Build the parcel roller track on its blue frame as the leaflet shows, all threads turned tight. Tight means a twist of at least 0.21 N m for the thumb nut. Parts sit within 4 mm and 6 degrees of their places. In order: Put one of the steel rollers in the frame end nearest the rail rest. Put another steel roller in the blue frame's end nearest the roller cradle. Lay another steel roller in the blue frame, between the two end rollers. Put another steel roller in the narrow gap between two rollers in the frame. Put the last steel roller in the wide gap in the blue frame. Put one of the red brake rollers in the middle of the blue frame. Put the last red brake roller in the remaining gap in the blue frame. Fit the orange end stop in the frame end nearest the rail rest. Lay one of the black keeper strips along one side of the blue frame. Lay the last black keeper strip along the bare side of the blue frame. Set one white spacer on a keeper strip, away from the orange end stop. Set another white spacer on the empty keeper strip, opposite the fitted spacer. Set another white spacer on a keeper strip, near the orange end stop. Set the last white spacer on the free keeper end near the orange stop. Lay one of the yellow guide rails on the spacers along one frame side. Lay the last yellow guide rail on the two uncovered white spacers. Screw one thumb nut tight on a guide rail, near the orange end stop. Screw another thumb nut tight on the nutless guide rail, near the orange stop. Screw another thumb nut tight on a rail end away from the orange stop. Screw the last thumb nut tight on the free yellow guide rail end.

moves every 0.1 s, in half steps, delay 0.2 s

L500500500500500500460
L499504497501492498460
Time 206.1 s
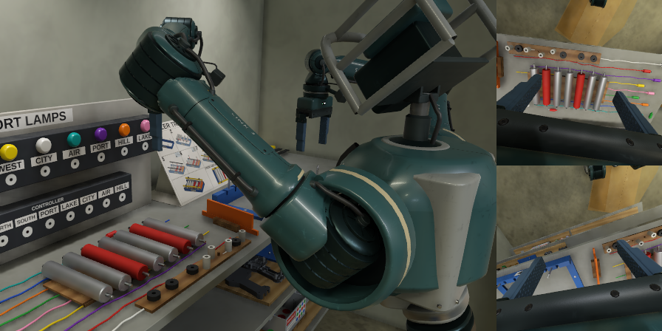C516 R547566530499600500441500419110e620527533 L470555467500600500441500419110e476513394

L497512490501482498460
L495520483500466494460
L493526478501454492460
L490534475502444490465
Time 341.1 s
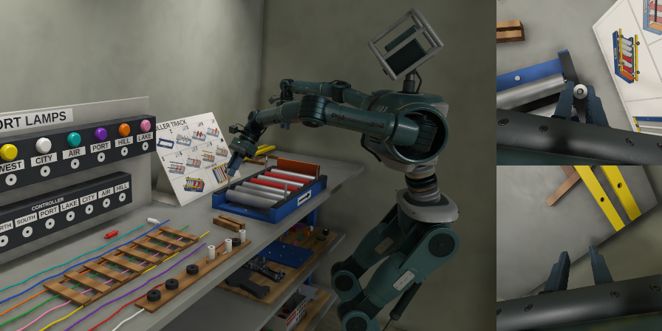C516 R550604797499600499443500582031e608551749 L488614617455586474450500587018e552548569

L500516500
L500534500
L500544500
L500538500
L500524500
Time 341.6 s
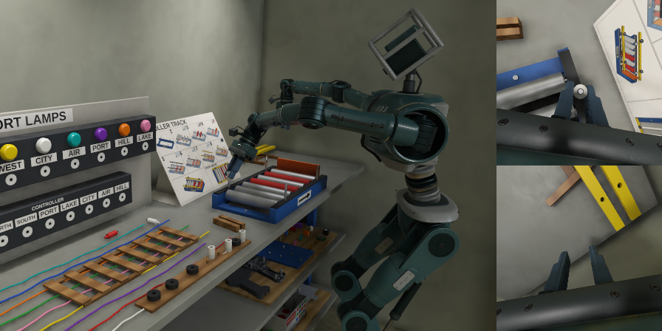C516 R550604797499600499443500582031e608551749 L489617617455586474450500587018e551550570

L498508499500500500512
L500500500
hold
hold
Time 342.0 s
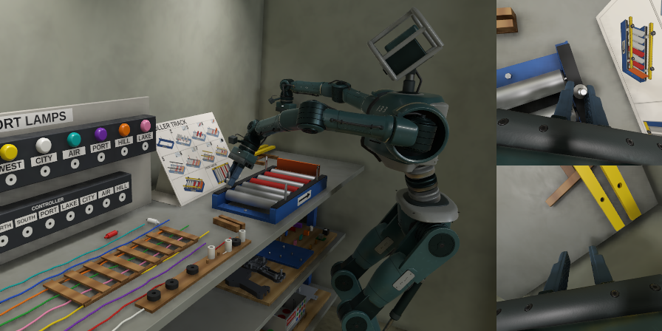C516 R549604797499600499443500582031e608551749 L488623617455586474450500587021e551553570

L500494500
L500466500
L499436496500500500504e506458489
L501420473503500497500
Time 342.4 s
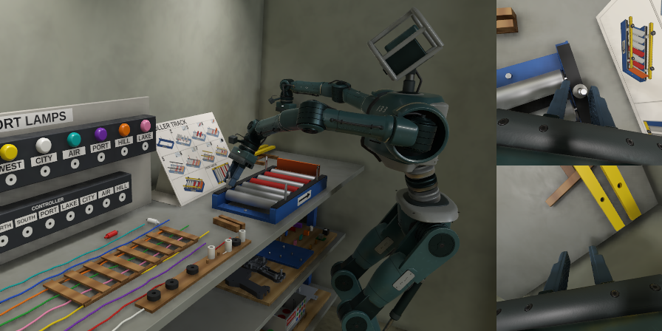C516 R549604797499600499443500582031e608551749 L488622617455586474450500587030e551553570

L504424448505500491500
L504454418507500488500
L506484402507500486500
L506500394510500484500
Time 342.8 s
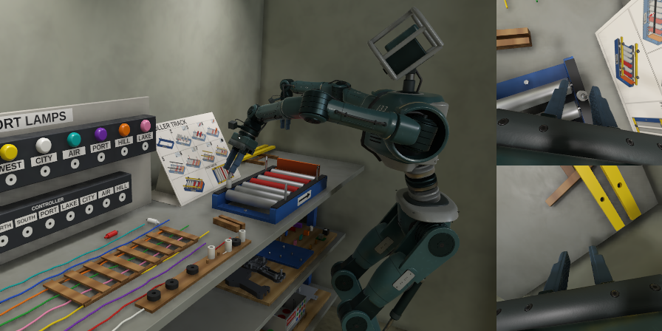C516 R550604797499600499443500582031e608551749 L489607611457587476450500587034e552544563

L505502391510500484500
L505504391508500484500
L507504392508500484500
L507504392508500484500
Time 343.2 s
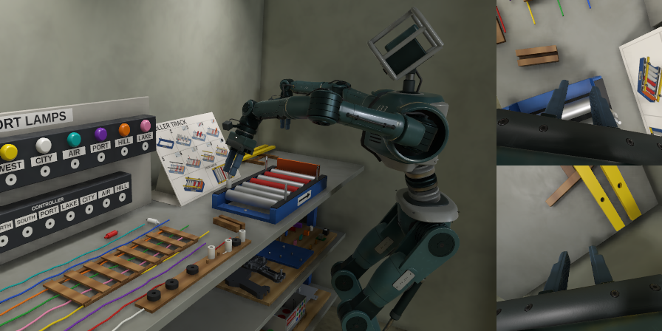C516 R550604797499600499443500582031e608551749 L490605589467593482451499587034e556543542

L507504392508500484500
L507504392510500484500e529508444
L507502392510500484500
L505500391508500484500
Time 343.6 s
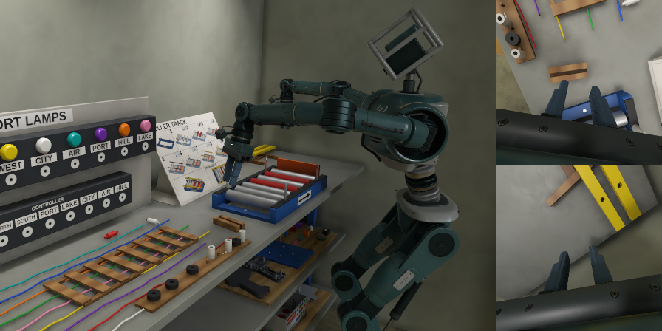C516 R550604797499600499443500582031e608551749 L491606566478597488451500587034e562545526

L506504394508500484500
L506510394508500484500
L506520394507500486500
L507542405506500489500
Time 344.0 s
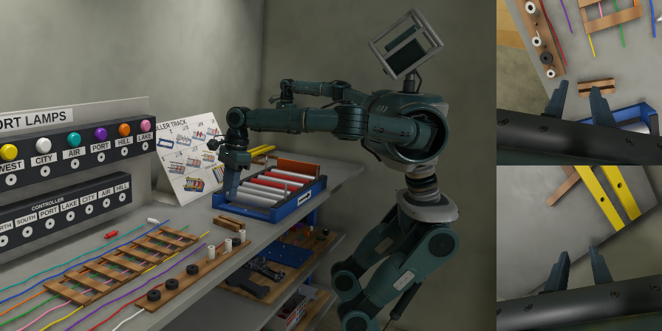C516 R550604797499600499443500582031e608551749 L492607543490599495451500587034e567548517

L506560419505500493500
L502570441502500494500
L499566461
R499500502 L500540483
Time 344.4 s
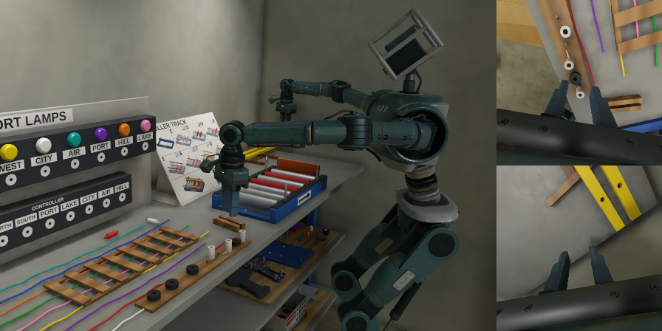C516 R549604797499600499443500582031e608551749 L494615522499600500451499587034e569554514

L500512494
L500500500
hold
hold
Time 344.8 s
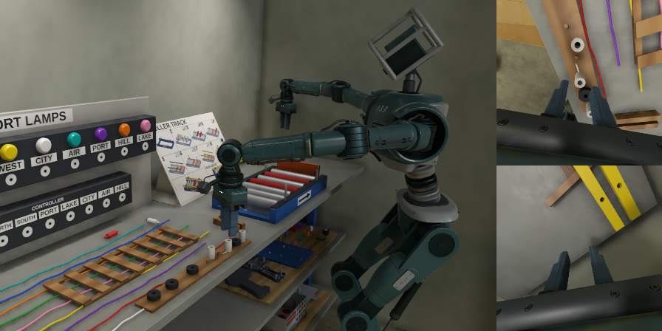C516 R549604797499600500443500582031e607551749 L494624517500600501451499587034e568558514

hold
L499522502
L499544502
L499552502
L499542502
